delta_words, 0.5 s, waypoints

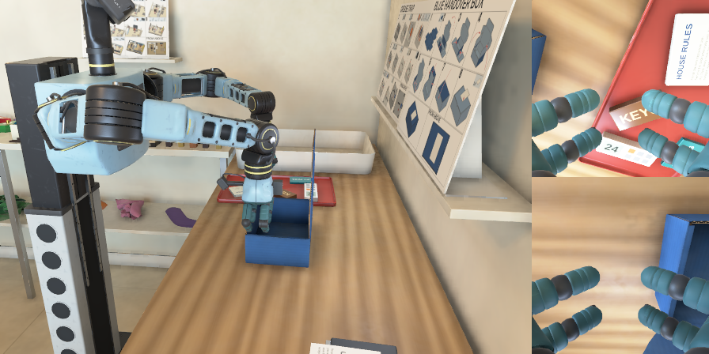R -14 456 879, 1 100 1, 12 -1 99, 28, tips 19 -22 109, 19 22 109, -19 22 109, -19 -23 109. L -9 470 1326, 2 100 0, -32 1 95, 29, tips 19 23 109, 19 -23 109, -19 -23 109, -19 23 109. Base. Camera 592, 0 35 94, 100 -1 0

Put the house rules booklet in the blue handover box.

R right 0 tipaway 0 open 1t500500500i500500500m500500500r500500500 L left 80 down 8 away 91 tipleft 1 close 1t500500500i500500500m500500500r500500500 B500500500
